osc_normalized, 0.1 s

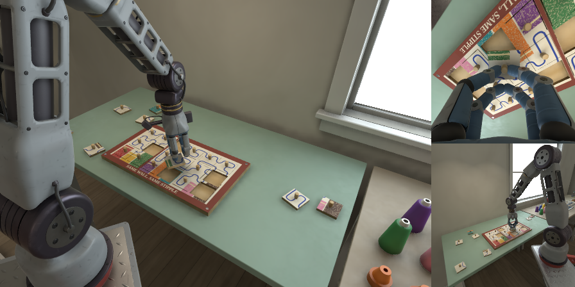R 529 -321 78, -7 -5 -100, 100 -6 -7, 6, tips 18 -8 146, 18 14 146, -18 7 146, -18 -4 146. Base. Camera -123 -160 604, 74 -32 -59, -39 -92 1

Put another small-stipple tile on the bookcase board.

[0.169, 0.048, -0.001, -0.010, 0.007, 0.187, 1.00, 0.000, 0.000, 0.000, 0.000, 0.000, 0.000, 0.000, 0.000, 0.000, 0.000, 0.000, 0.000, 0.000, 0.000, 0.000]
